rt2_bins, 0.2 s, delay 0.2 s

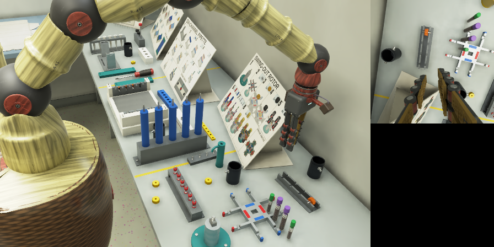R 759 -94 208, -1 0 -100, -95 -31 1, 24. Base. Camera 124 -766 886, 31 75 -59, 93 -36 3

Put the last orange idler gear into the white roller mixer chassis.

0 141 99 103 128 128 116 208 128 128 128
